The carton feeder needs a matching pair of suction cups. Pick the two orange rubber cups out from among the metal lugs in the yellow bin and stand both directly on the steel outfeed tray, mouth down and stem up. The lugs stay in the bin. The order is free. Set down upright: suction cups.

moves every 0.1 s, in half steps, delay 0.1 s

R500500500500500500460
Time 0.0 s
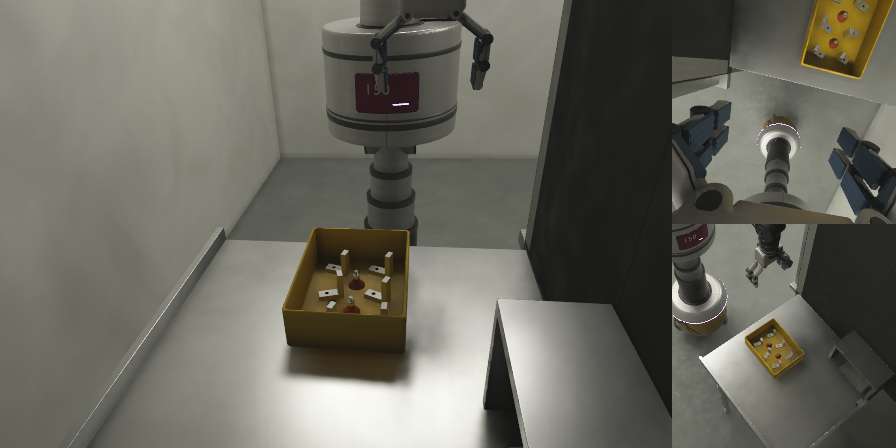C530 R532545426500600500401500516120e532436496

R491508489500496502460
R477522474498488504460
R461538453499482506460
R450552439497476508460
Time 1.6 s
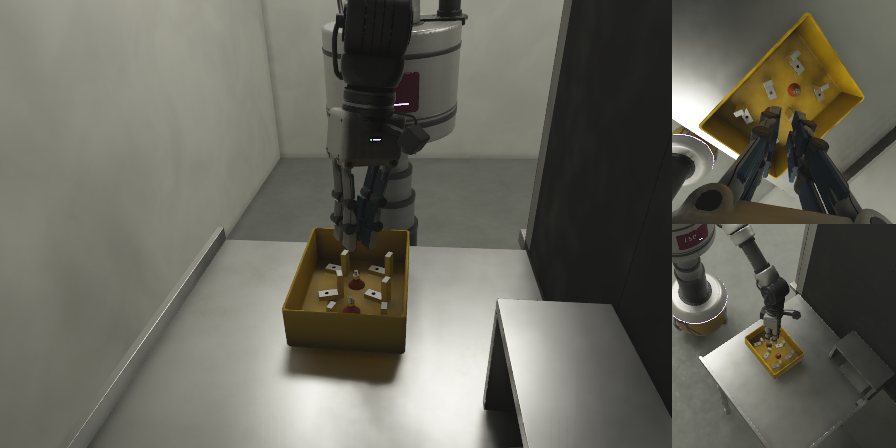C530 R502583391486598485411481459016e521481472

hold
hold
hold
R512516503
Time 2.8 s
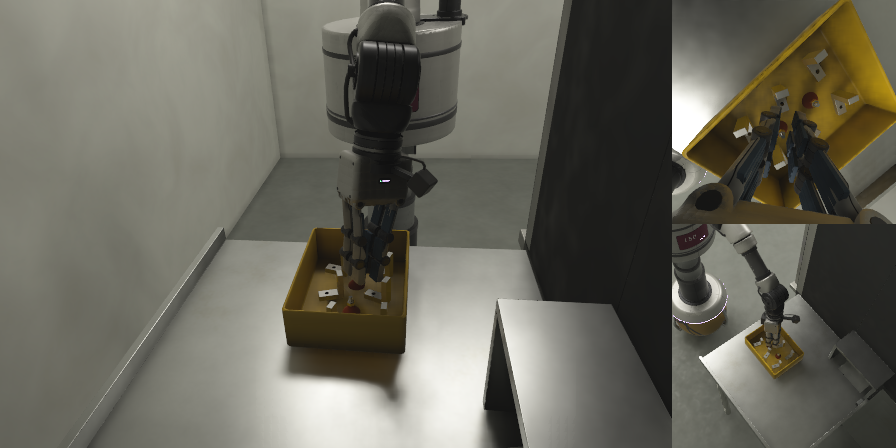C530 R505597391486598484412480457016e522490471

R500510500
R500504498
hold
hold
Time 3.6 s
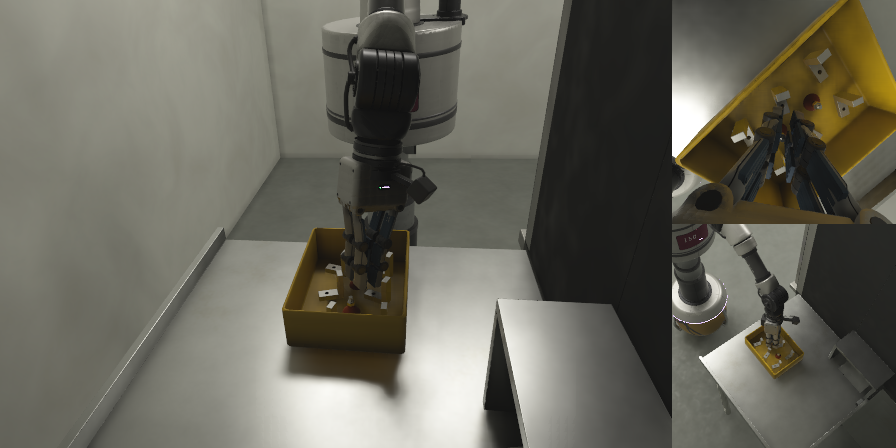C530 R505598391486598484412480457011e522492470

hold
R500500502500500500497
hold
hold
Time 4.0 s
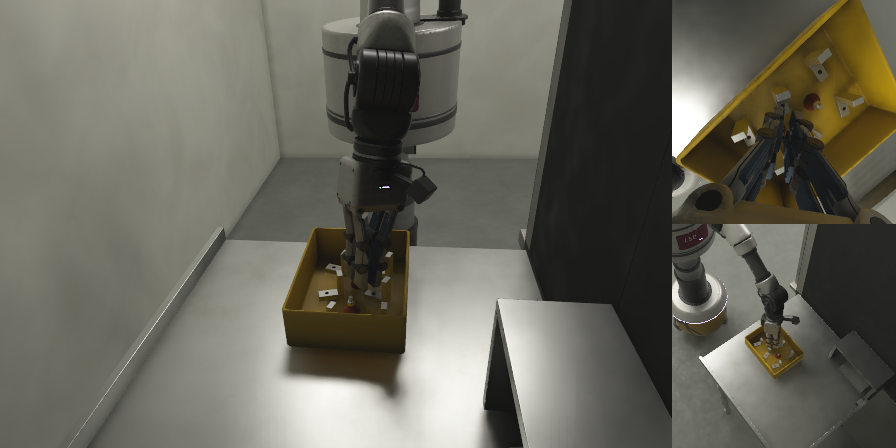C530 R505598391486598484412480457009e522492470

hold
R500482498
R500462498
R500434498
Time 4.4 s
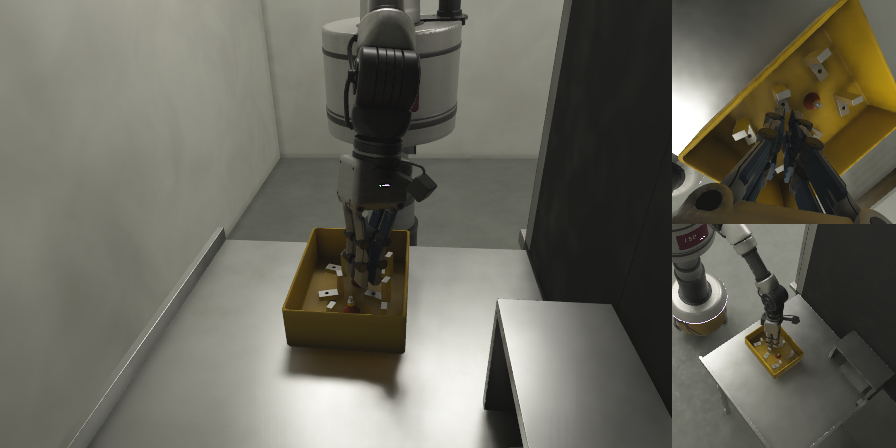C530 R505597391486598484412480457007e522491470

R498422502
R490424503
R484440506502500500500
R486466505
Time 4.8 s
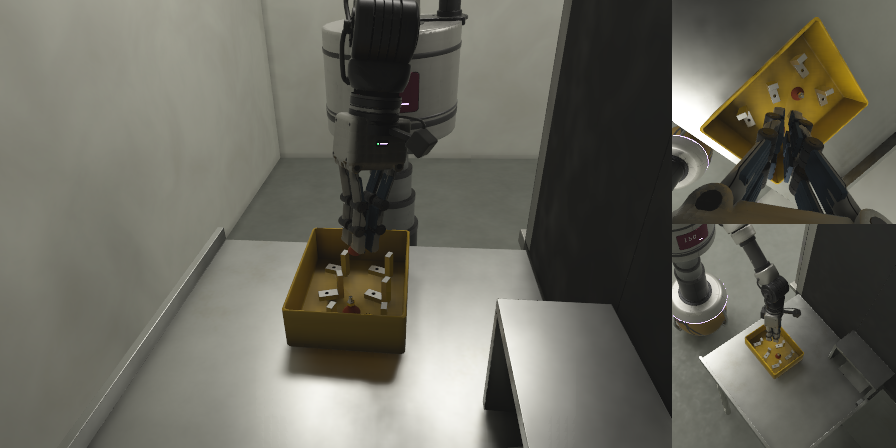C530 R504582391486598484412480457007e522480472

R492486501
hold
hold
hold
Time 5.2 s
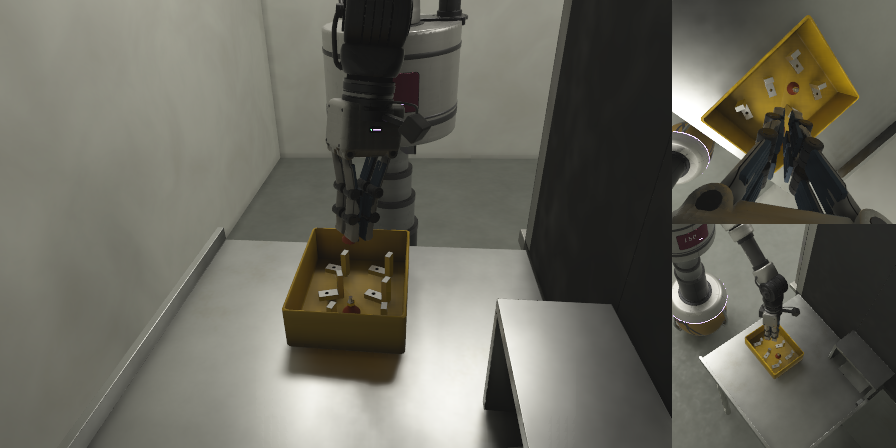C530 R502579392486598484412480457007e521477473

R476500506
R449500511
R417500518
R402502524
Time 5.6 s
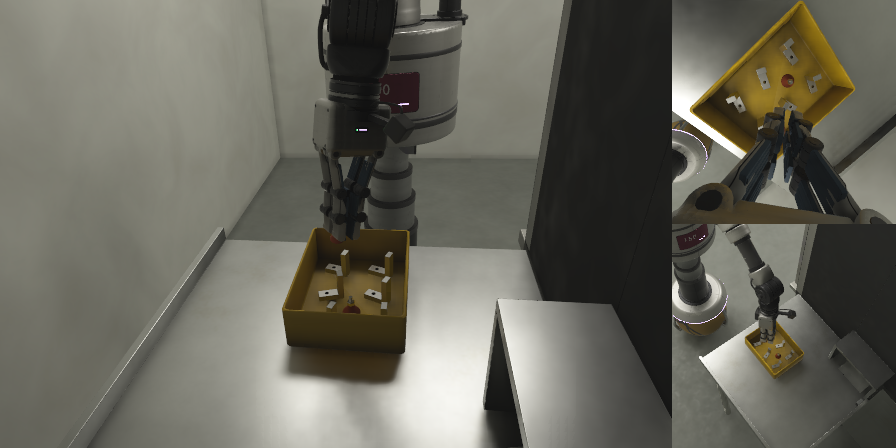C530 R496579393486598484412480457007e518476473

R394506526
R398514524
R418542520
R441570514
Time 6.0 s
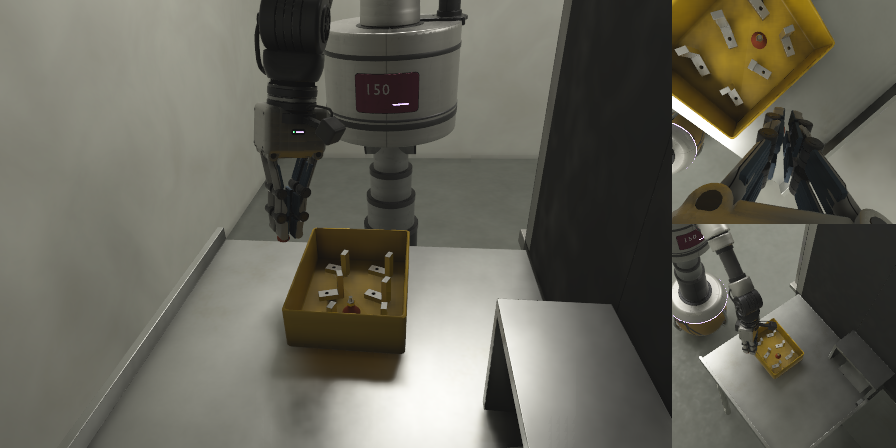C530 R476581398486598484412480457007e508477476

R471582507
R490574501
R500554500
R500534500
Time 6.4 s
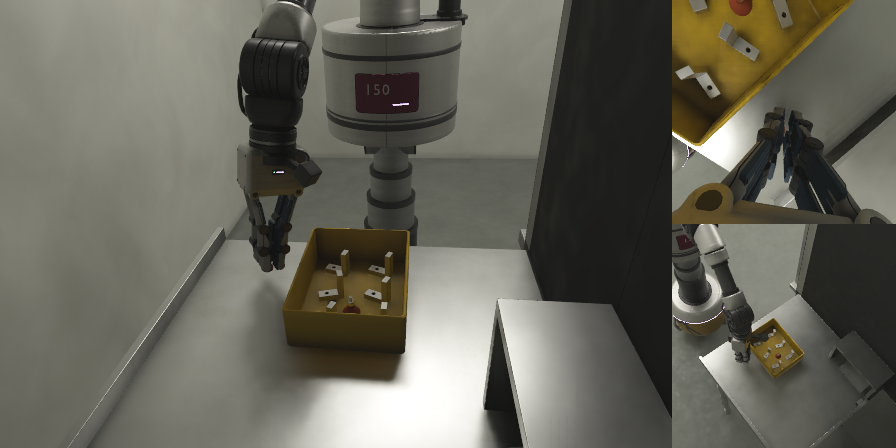C530 R471596399486598485412481457007e503488475

R500518500
R500510500
hold
hold
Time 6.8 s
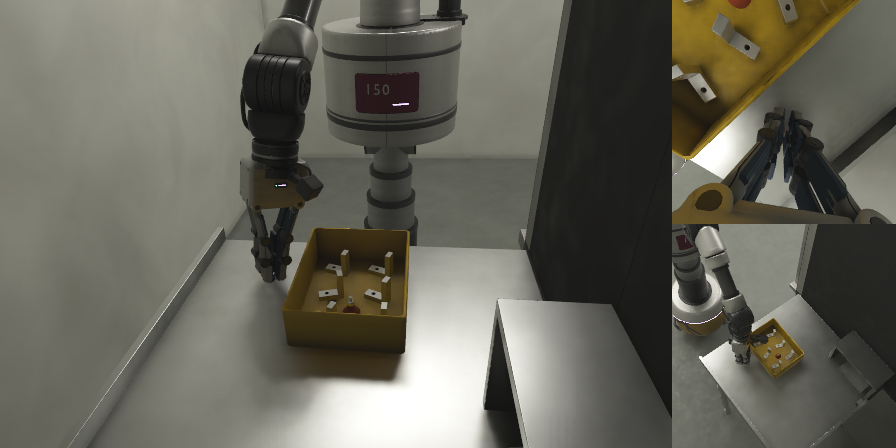C530 R471599399486598484412480457007e503492475

hold
hold
R500502500500500500509
hold
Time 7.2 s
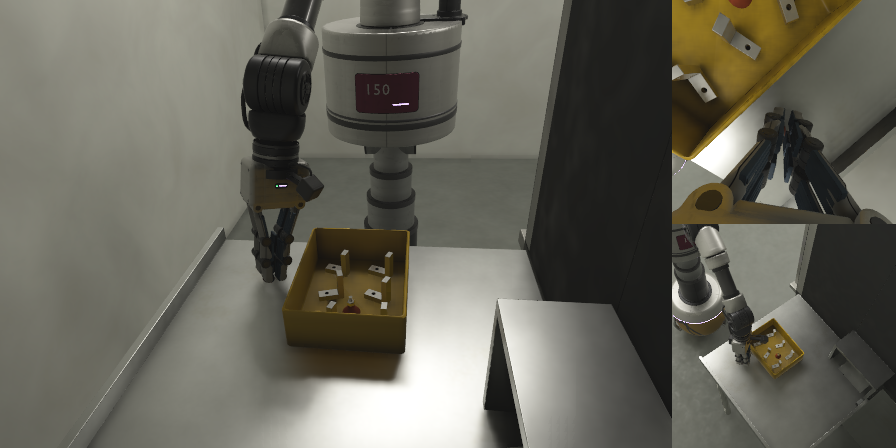C530 R471600399486598484412480457007e503493475

hold
hold
hold
hold
hold
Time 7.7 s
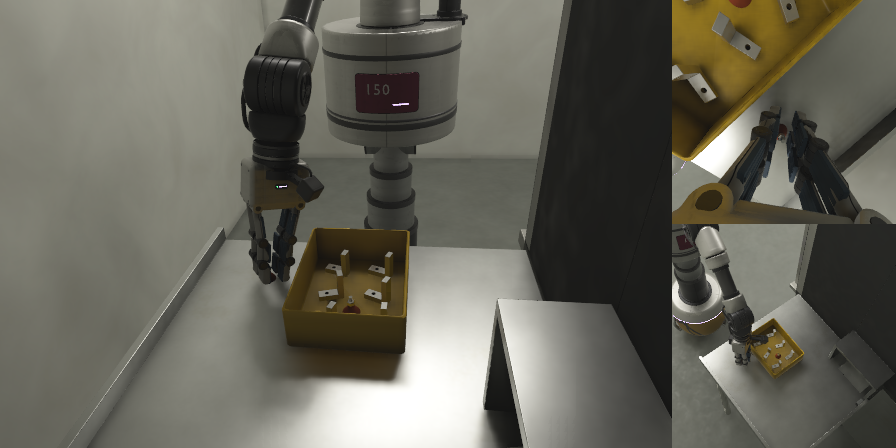C530 R471600399486598484412480457017e503493475

hold
R500478500
R502454498
R513430489498500500500
R530426479498500498500
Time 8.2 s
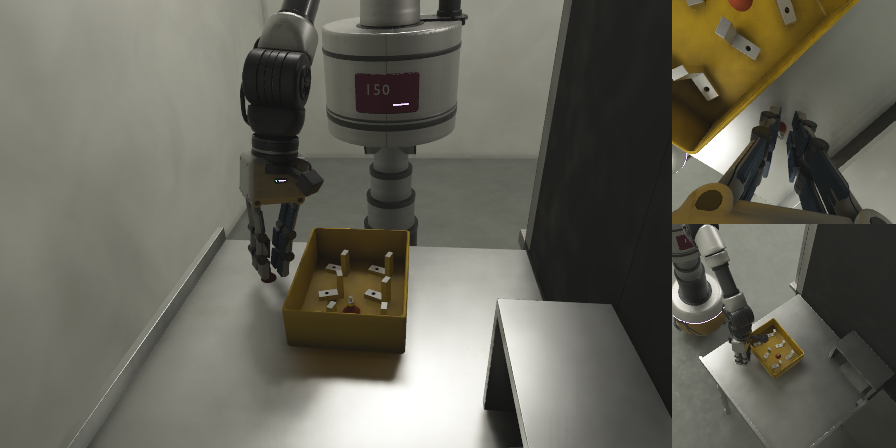C530 R471596399486598484412480457017e503489475

R553438463494498497500
R572458453489498495500
R581478446485496493500
R583494444485496491500
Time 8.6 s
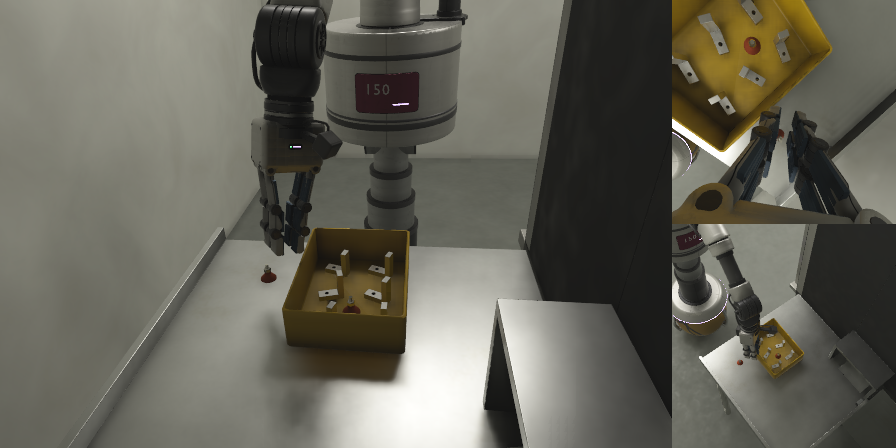C530 R480584393488597480412480457017e508481475

R583504442483496492500
R581512442483496492500
R566512453483496492500
R545512470487498493500
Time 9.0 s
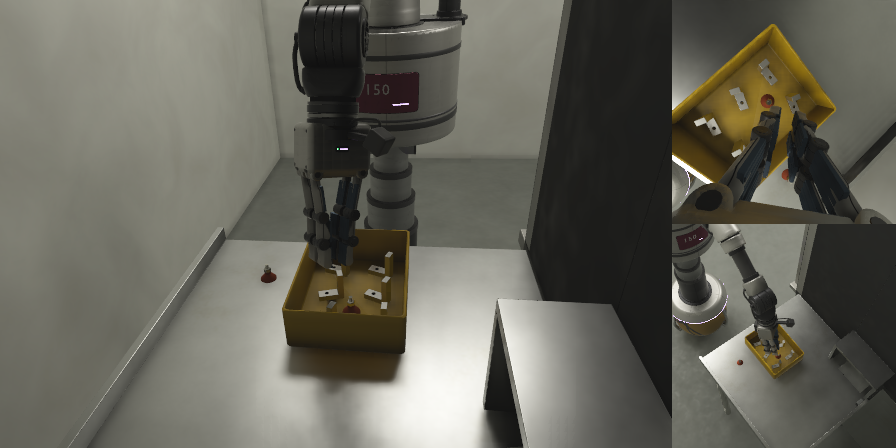C530 R496584382493595470412480457017e515484472

R521506486491498495500
hold
R500500498
hold
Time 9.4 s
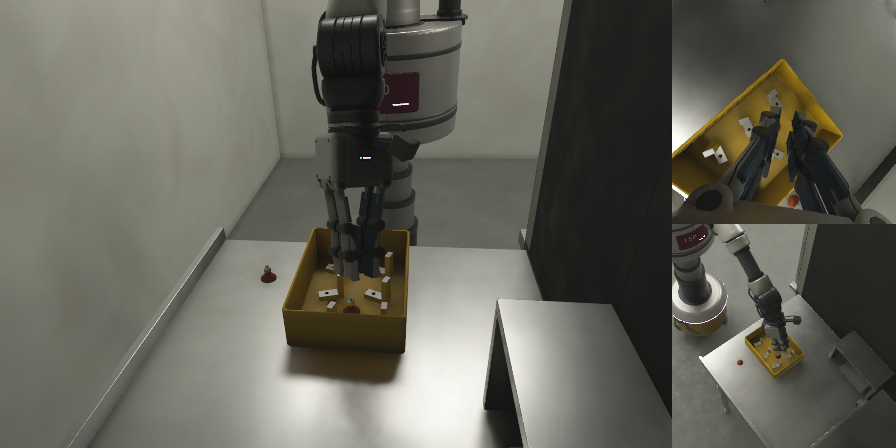C530 R502585378497593464412480457017e516486472

hold
hold
R500518500
R500536500
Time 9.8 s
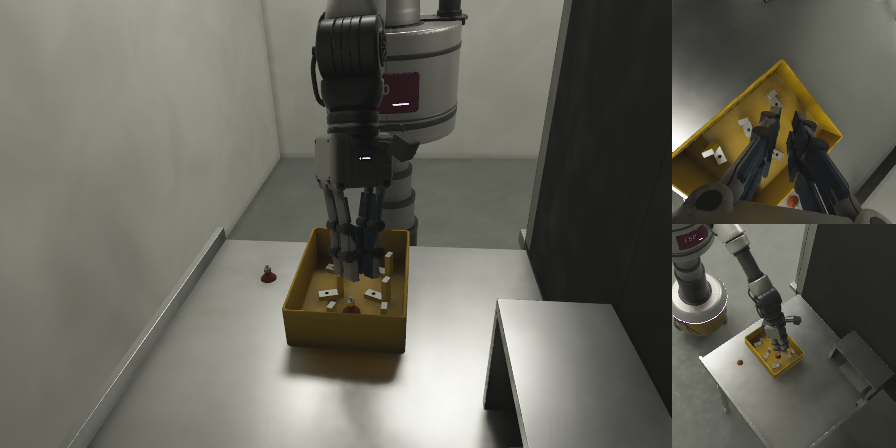C530 R502586378497593464412480457017e516486472

R500550502
R500546500
R500538500
R500530500
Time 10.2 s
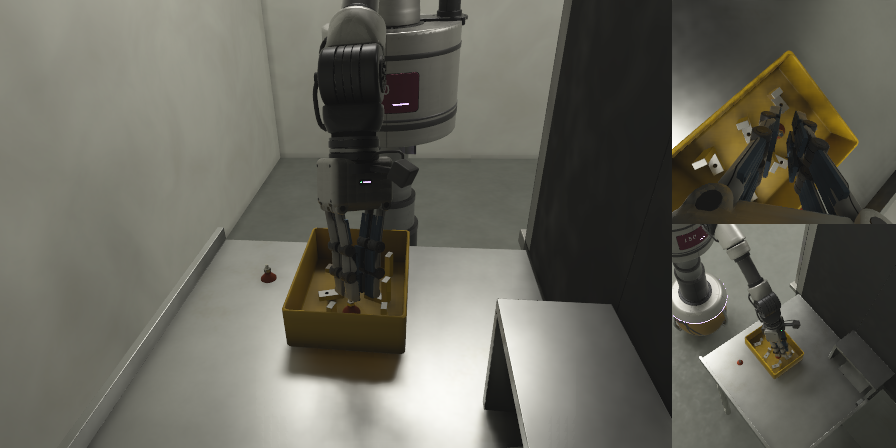C530 R502594378497593464412481457017e516492471

R500520500
R500510500
R500504500
hold
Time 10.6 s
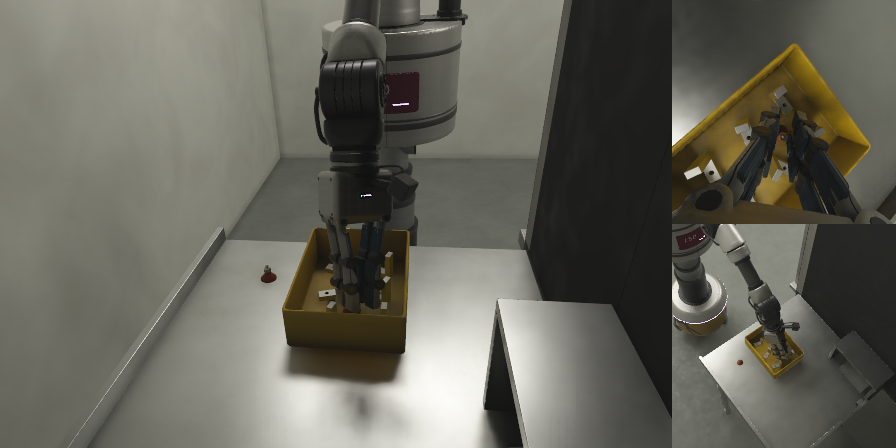C530 R502598378497593464412480457017e516497471

hold
R500500500500500500491
hold
hold
hold
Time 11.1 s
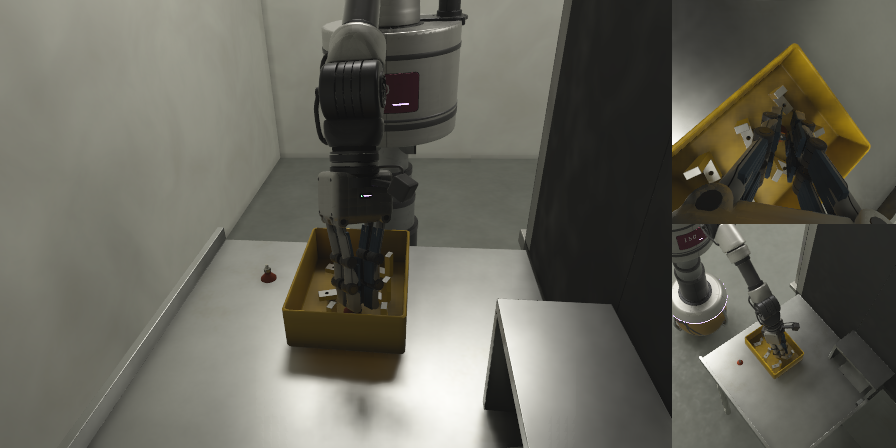C530 R502598378497593464412480457011e516497471

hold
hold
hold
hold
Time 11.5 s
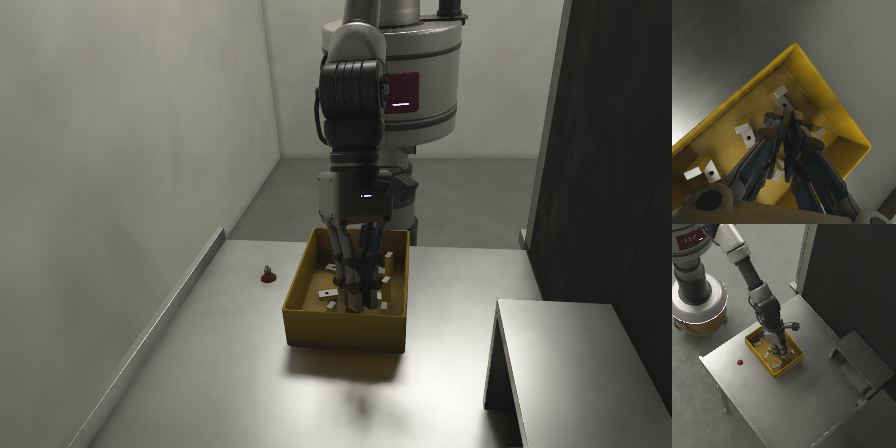C530 R502598378497593464412480457009e516497471

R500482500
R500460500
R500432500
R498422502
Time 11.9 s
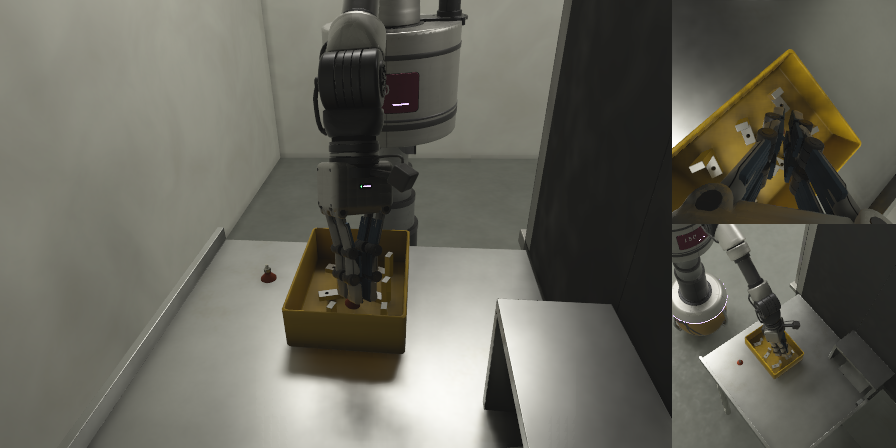C530 R502593378497593463412480457008e516494471

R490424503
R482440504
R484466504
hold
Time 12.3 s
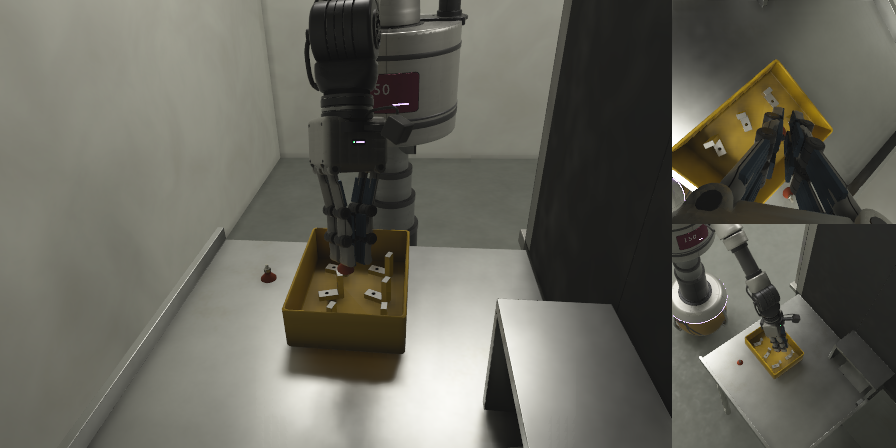C530 R500580378497593463412480457010e516482473

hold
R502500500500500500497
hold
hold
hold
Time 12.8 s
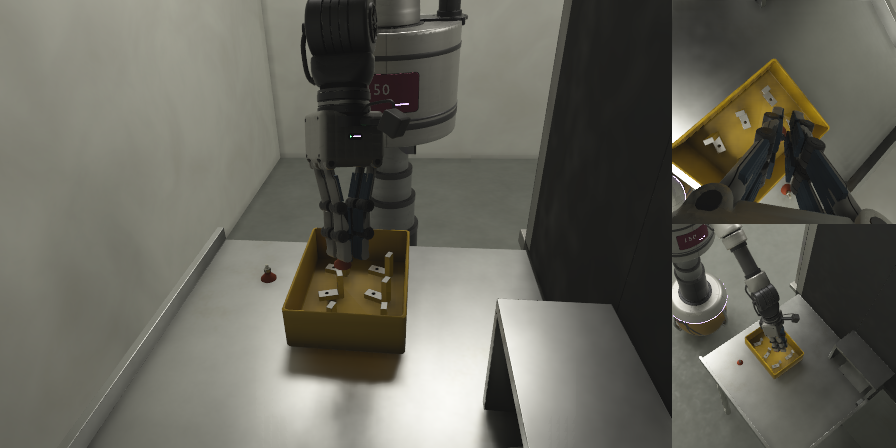C530 R500579378497593464412481457010e515481473

hold
R474500504
R447500511
R416500520
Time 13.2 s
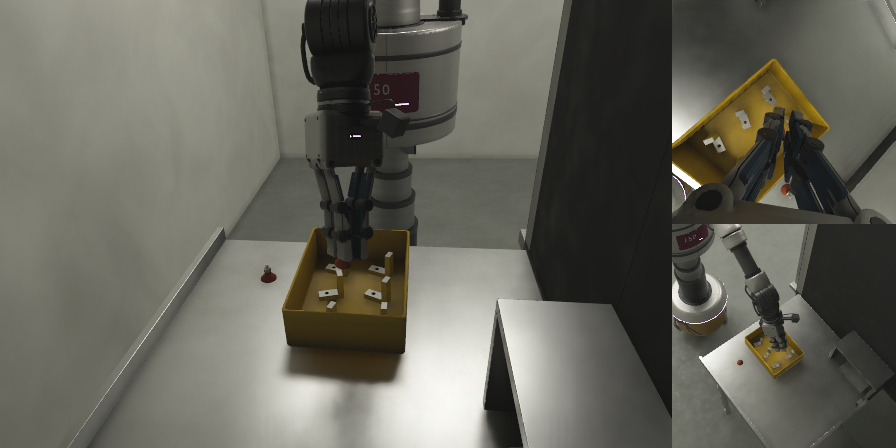C530 R499579378497593464412480457008e515481473

R402502524
R394504524
R398514524
R418542520500502502500
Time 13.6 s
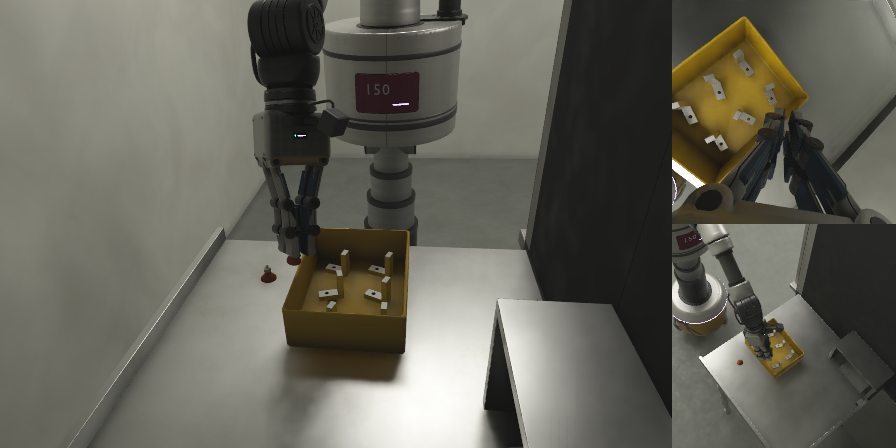C530 R481579383497593464412481457008e505482475

R441572514
R471584507
R488576501
R498552500
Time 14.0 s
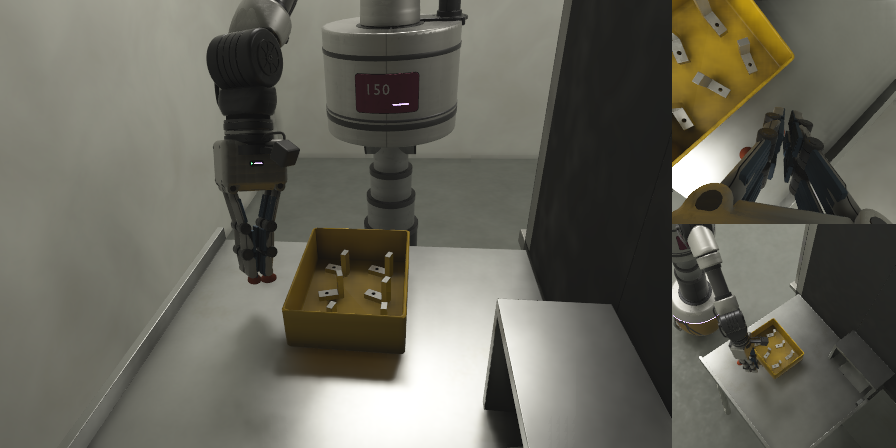C530 R468588386497593464412480458008e498493476

R500534500
R502518500
R502512500
hold
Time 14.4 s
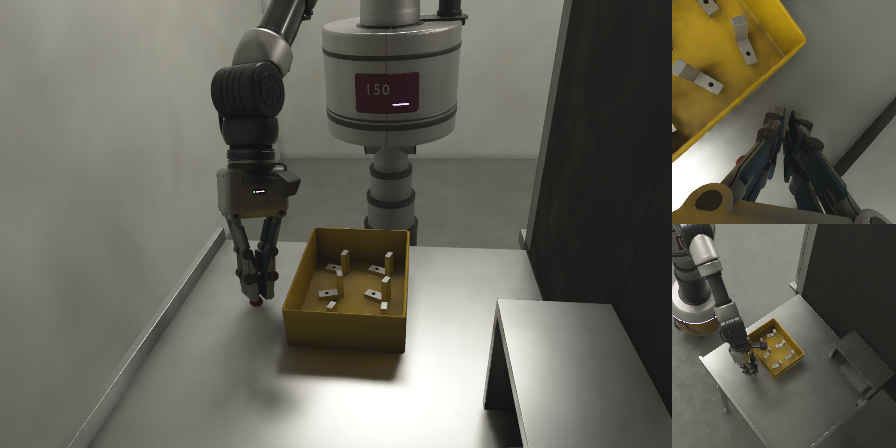C530 R468599386496593464412480458008e498501476

hold
hold
R500502500500500500510
hold
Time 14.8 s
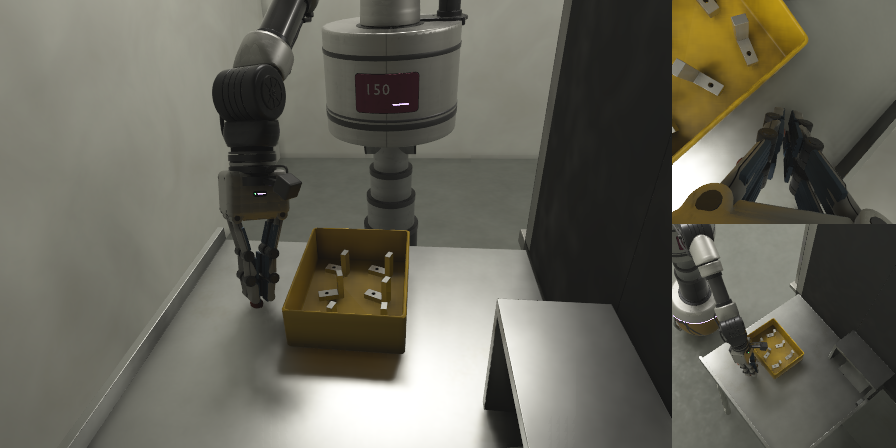C530 R468599386496593464412480458008e498501476

hold
hold
hold
hold
R500488500
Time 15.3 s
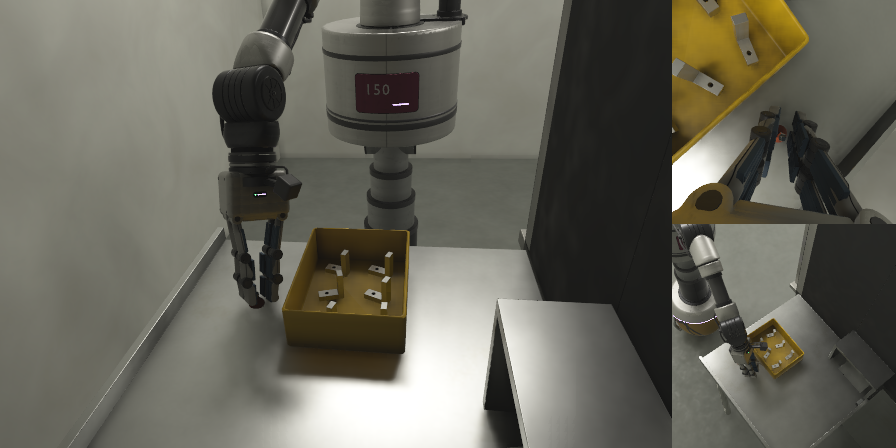C530 R468599386496593464412480458018e498501476

R500468500
R500438502
R503410506
R506392518500500500533
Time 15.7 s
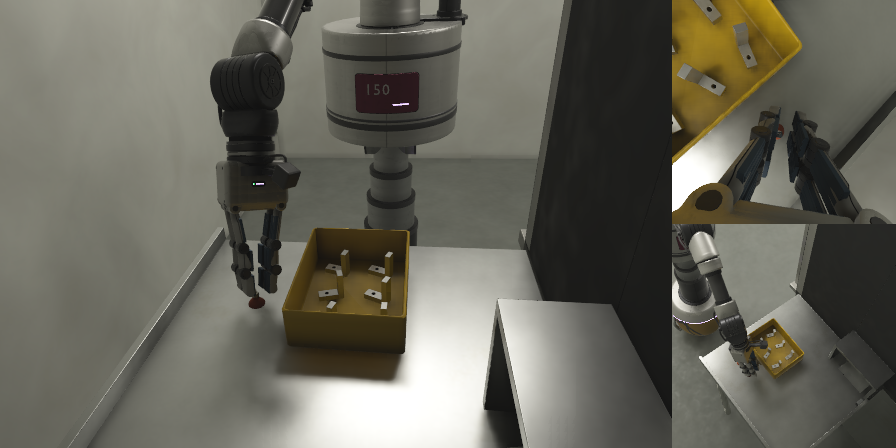C530 R468594386496593464412480458018e498495476

R511390531
R516406543
R516430543
R513458533
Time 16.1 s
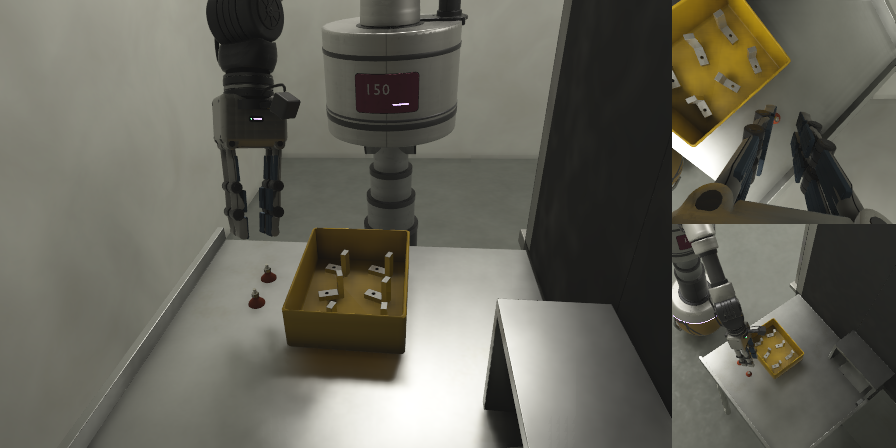C530 R470573391496593463412479458032e499472480

hold
hold
R500502500
hold
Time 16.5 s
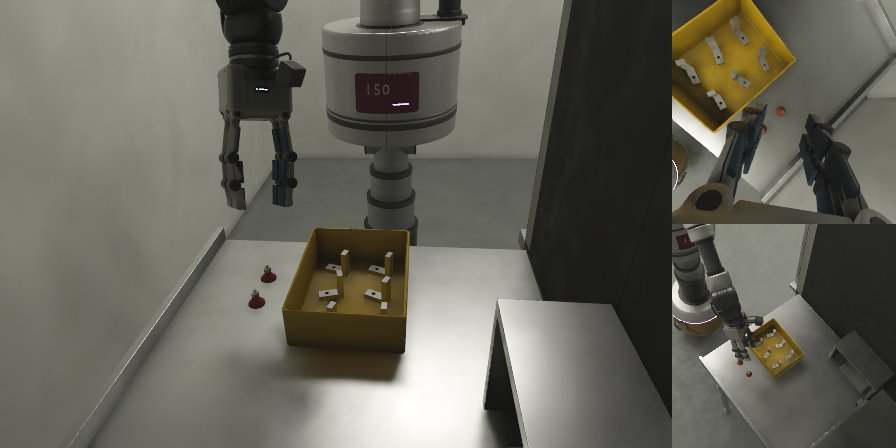C530 R471568395496593463412480458051e500464483

hold
hold
hold
hold
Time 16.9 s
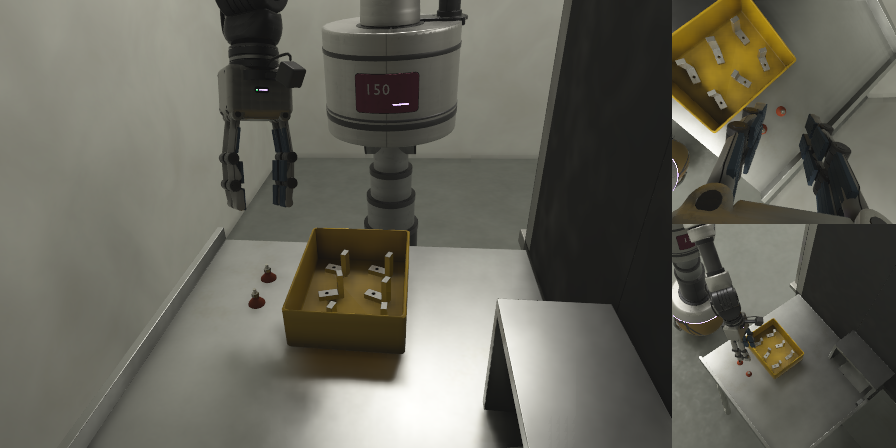C530 R471568395496593464412480458051e500464483

hold
hold
hold
hold
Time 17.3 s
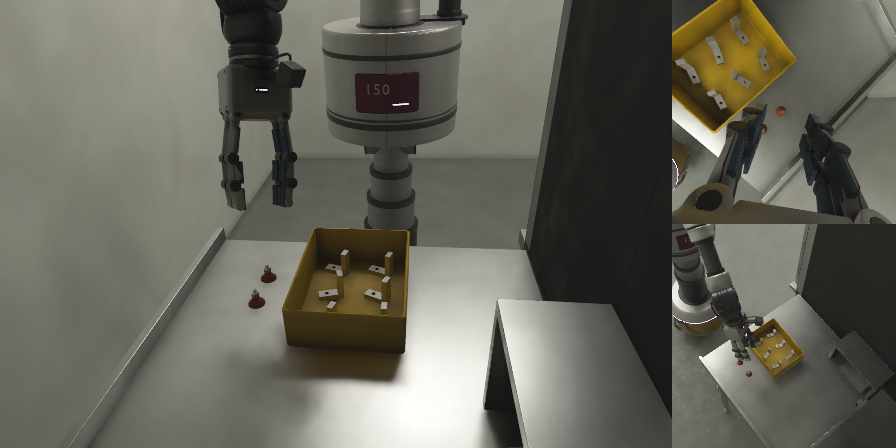C530 R471568395496593464412480458051e500464483

hold
hold
hold
hold
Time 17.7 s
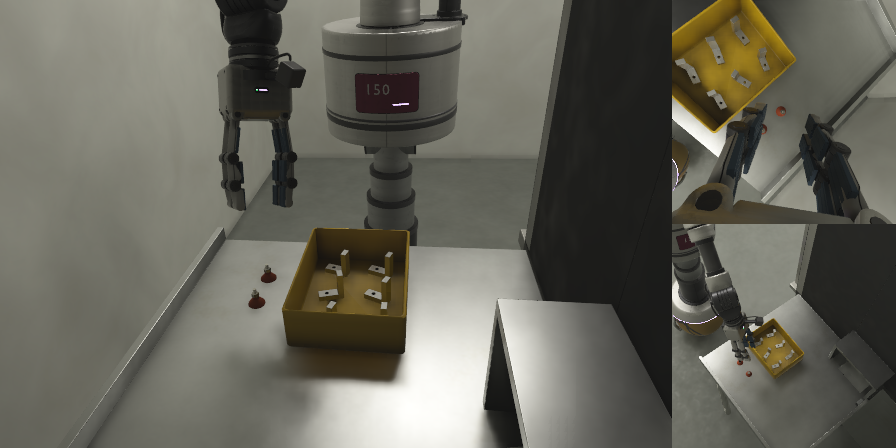C530 R471568395496593464412480458051e500464483

done
